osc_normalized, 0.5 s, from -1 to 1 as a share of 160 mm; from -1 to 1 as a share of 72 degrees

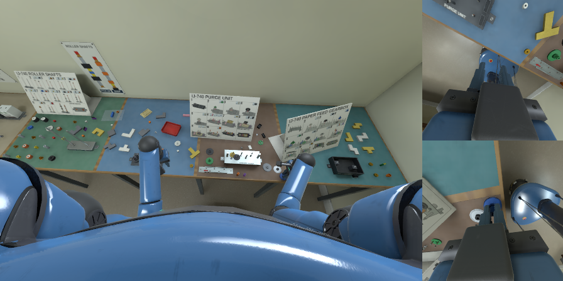R 389 -423 834, 0 0 -100, -100 1 0, 11. L 375 265 960, 0 0 -100, 30 -95 0, 33. Base. Camera 97 3 1726, 50 2 -87, 5 -100 0

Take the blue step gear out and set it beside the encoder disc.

[0.001, -0.003, -0.009, -0.001, 0.003, 0.000, 0.48, 0.000, 0.000, 0.000, 0.000, 0.000, 0.000, 0.29, 0.000, 0.000, 0.000]
